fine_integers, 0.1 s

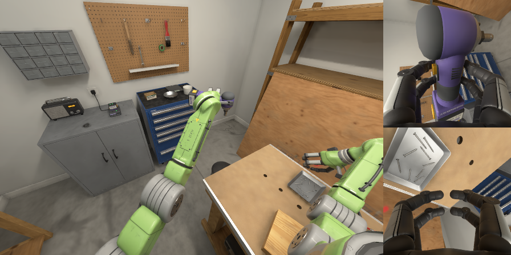R 493 -618 141, 40 22 -89, 24 91 34, 10, tips 18 -13 130, 18 13 131, -18 13 131, -18 -13 131. L 737 -158 398, 89 -31 -34, -34 8 -94, 44, tips 19 37 146, 18 -24 145, -18 -25 146, -18 32 146. Base. Camera 123 -9 705, 78 -4 -62, -5 -100 0
49267,-61751,14063,4246,27028,4110,999,1834,-1312,13023,1842,1287,13059,-1842,1293,13075,-1842,-1272,13069,73682,-15765,39781,-12767,17287,-12369,4433,1898,3652,14569,1842,-2381,14503,-1842,-2488,14553,-1842,3153,14556,0,0,0

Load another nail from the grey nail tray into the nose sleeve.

47763,-64174,12025,2560,27514,2486,1055,1834,-1386,13036,1842,1306,13084,-1842,1316,13089,-1842,-1289,13093,73523,-15717,40116,-12766,17281,-12370,2990,1835,766,13763,1842,1024,12899,-1842,1096,12777,-1842,-1164,12730,8,7,2
